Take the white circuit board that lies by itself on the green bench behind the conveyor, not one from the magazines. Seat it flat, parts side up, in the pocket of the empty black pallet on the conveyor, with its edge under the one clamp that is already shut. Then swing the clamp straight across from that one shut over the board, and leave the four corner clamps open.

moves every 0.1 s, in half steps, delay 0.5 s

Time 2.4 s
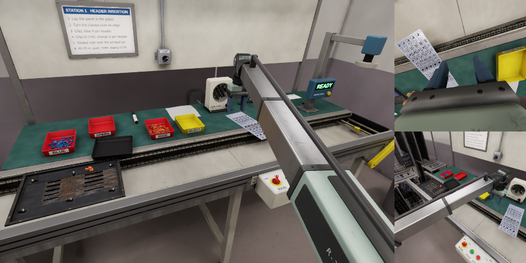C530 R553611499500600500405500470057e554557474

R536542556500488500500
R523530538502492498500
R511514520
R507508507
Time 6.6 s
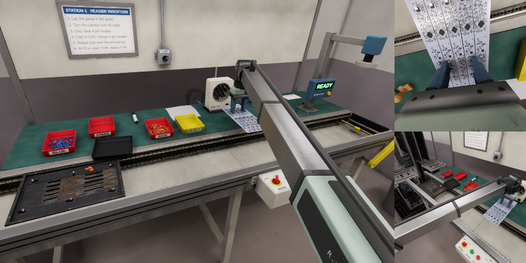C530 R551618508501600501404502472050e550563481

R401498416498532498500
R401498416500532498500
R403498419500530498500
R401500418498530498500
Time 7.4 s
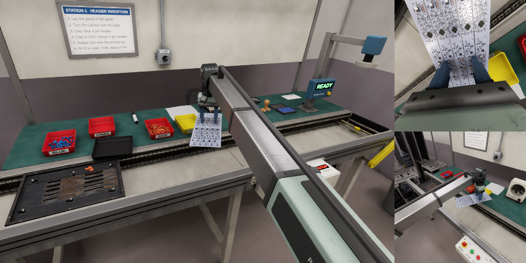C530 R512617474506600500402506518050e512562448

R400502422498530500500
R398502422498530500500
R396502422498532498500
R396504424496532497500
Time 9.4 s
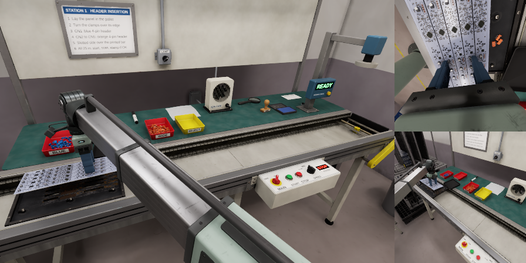C530 R409626399507599487463515592050e422572388

hold
hold
R509520509
R516542517
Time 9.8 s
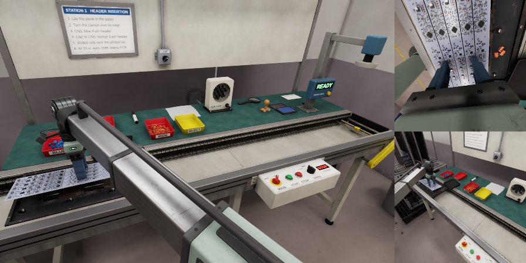C530 R406628397507599487463514592050e420573387

R511550518
R502544512
R499532508
R499524504
R498516500
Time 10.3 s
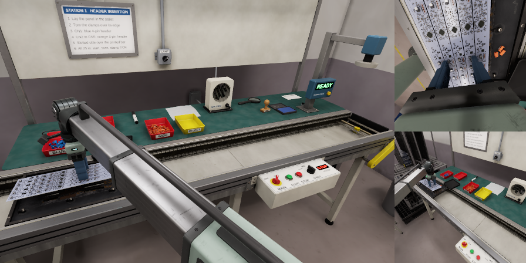C530 R408632399507599487463514592050e422577389

R498508500
R494504497
R492502499
R492504499498500502500
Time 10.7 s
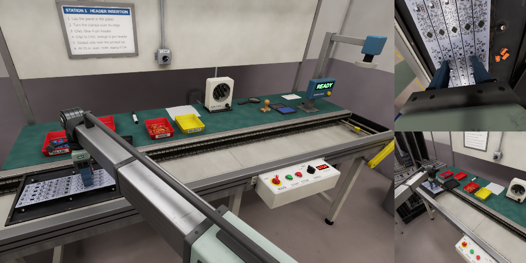C530 R408640400507599487463514592050e422584390

R498504502
R497504504500502502500
R497506506504502503500
R497508506506500503500
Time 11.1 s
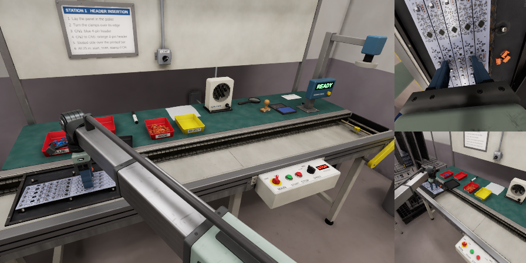C530 R407641400506599488463514592050e421585390

R497508506510500503500
R497508506510500503500
R497508506510500503500
R497506504510500503500
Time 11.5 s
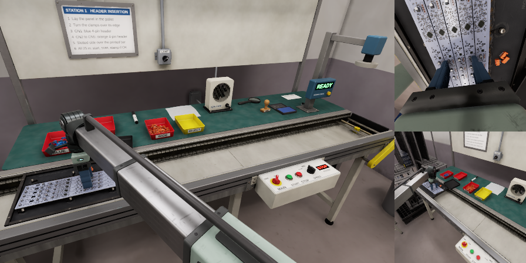C530 R406642401504599489463512592050e422585390

R500506502508500503500
hold
hold
R500500500
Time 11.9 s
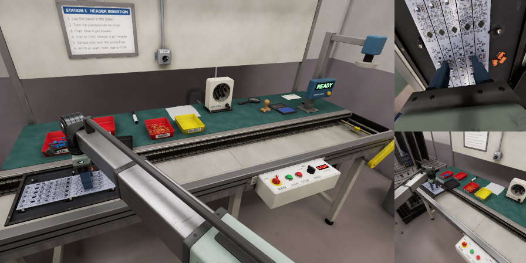C530 R406643402502600496463504593050e423586387

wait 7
R500500500500500500510
R500500500500500500507
hold
hold
hold
R500490500
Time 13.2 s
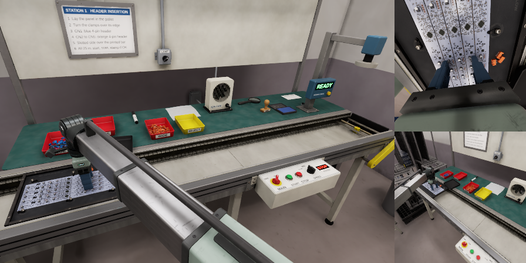C530 R406643402500600500463501593050e424586385

R500476500500500500491
R498474498500496500500
R499484494500486500490
R498490486500470500500
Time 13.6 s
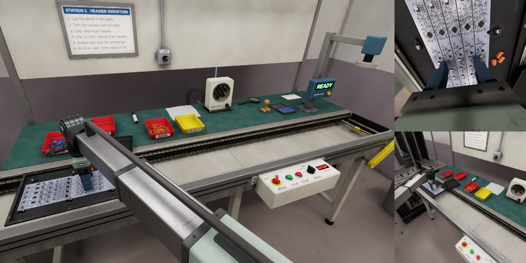C530 R406643402500600500463500593057e424586385

R497492477500454500489
R495492467500440500500
R493494463502434500490
R494496461502428500500
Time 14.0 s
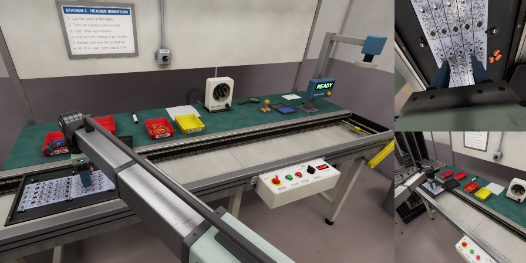C530 R406639402500600500459500591040e424582385

R494498461500428500496
R494500461498428500500
R492500458500428500500
R494504461500428500500
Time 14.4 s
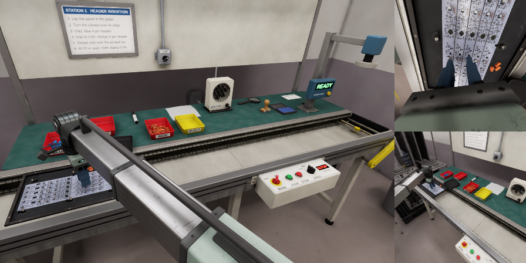C530 R405637396500600500427500569020e423581379

R494506461500428500500
R493510463500434500500
R493514463500438500500
R496516471500454500500
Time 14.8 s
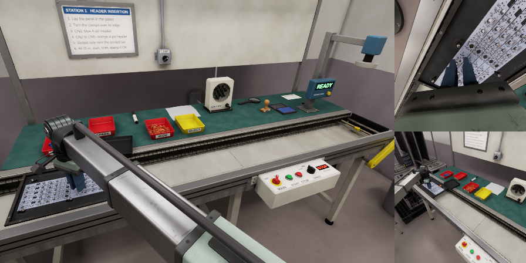C530 R404637387500600500403500524016e423581371

R499516482500472500500
R500510490500486500500
R499506496
hold
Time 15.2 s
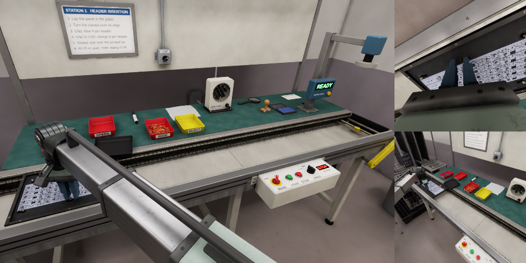C530 R402639379500600501403500476016e422583363

hold
hold
R500504500498500500500
R500508502
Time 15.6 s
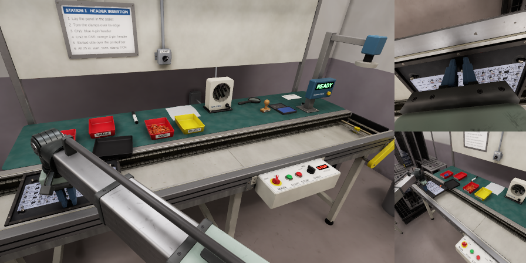C530 R402642377500600501407500463016e422585361

R499508506498502500500
R496504512500504500500
R494502515500510500500
R493500521500514500500
R492500523500514500500
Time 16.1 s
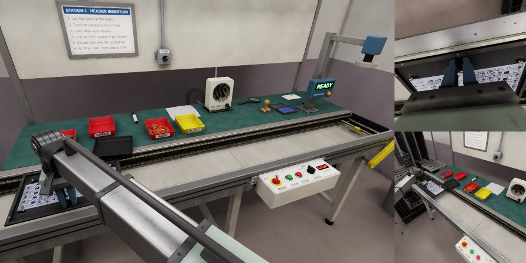C530 R402642377500600500407500463016e422585362

R493500521500512500500
hold
R499500506
hold
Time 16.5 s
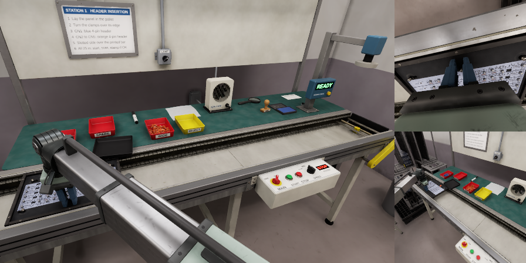C530 R401643379500600499405500469016e420586364

R500500500500500500491
hold
hold
hold
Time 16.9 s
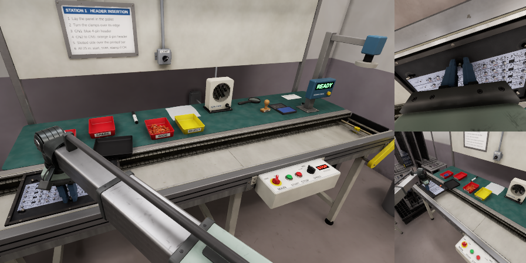C530 R400643382500600499404500474016e419586367

hold
hold
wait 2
R500500500500500500509
hold
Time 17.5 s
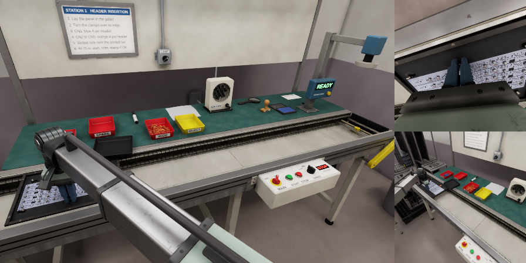C530 R400643382500600499404500474009e419586367

hold
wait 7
R500496500500500500507
R500488500
R500472502500498500527
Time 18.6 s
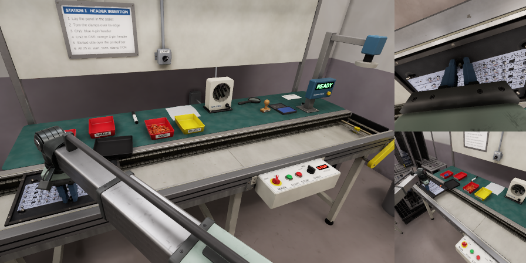C530 R400643382500600499404500474018e419586367

R497452506
R497430510500494500540
R494416513500492500537
R493408517500490500540
R493406519500488500533
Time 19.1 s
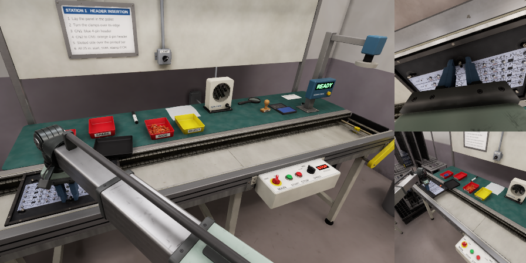C530 R400640382500600499404500473033e419583367

R494422515500490500500
R494442511500492500500
R497468506
R500488502
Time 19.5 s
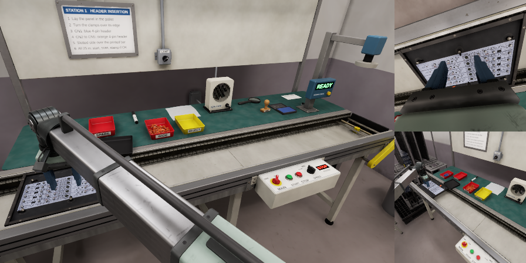C530 R399624385500600499405500468069e418569370

R500498500
hold
hold
hold
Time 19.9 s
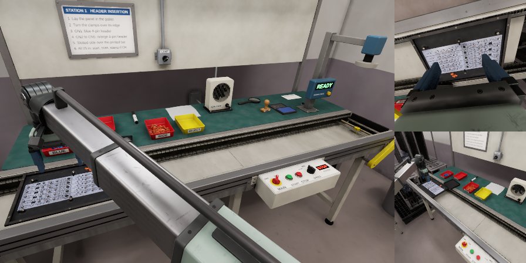C530 R398611387500600499407500463093e417558372

hold
hold
hold
hold
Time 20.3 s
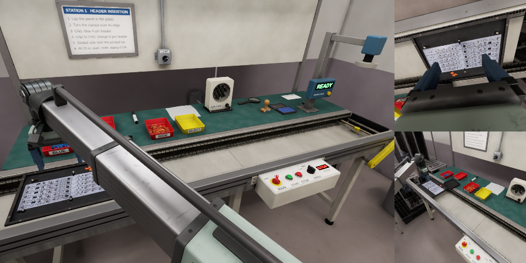C530 R398611387500600499407500463093e417557372

hold
hold
hold
hold
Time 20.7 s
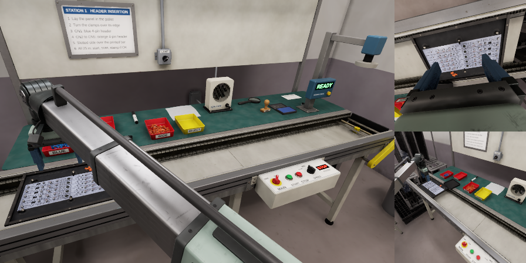C530 R398611387500600499407500463093e417557372

done
